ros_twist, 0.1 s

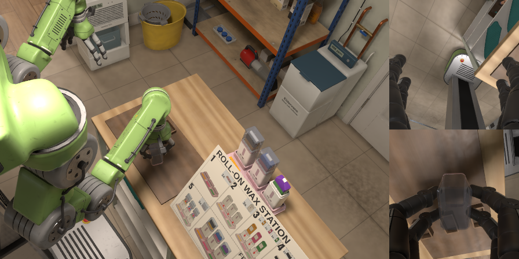R 394 -85 89, 0 0 -100, -94 34 0, 33, tips 19 -24 146, 18 25 146, -18 25 146, -18 -24 146. L 392 348 195, 0 0 -100, 42 -91 0, 126, tips 18 74 147, 18 -74 147, -18 -74 147, -18 74 147. Base. Camera 14 -590 1133, 42 38 -82, 77 -63 10

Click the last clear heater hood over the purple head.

right_twist: {linear: {x: 0.067, y: -0.021, z: 0.173}, angular: {x: 0.00, y: 0.00, z: 0.00}}
right_gripper: {position: 0.018}
right_thumb: {thumb_x: 0.000, thumb_y: 0.000, thumb_z: 0.000}
right_index: {index_x: 0.000, index_y: 0.000, index_z: 0.000}
right_middle: {middle_x: 0.000, middle_y: 0.000, middle_z: 0.000}
right_ring: {ring_x: 0.000, ring_y: 0.000, ring_z: 0.000}
left_twist: {linear: {x: 0.000, y: 0.000, z: 0.000}, angular: {x: 0.00, y: 0.00, z: 0.00}}
left_gripper: {position: 0.126}
left_thumb: {thumb_x: 0.000, thumb_y: 0.000, thumb_z: 0.000}
left_index: {index_x: 0.000, index_y: 0.000, index_z: 0.000}
left_middle: {middle_x: 0.000, middle_y: 0.000, middle_z: 0.000}
left_ring: {ring_x: 0.000, ring_y: 0.000, ring_z: 0.000}
cmd_vel: {linear: {x: 0.000, y: 0.000}, angular: {z: 0.00}}
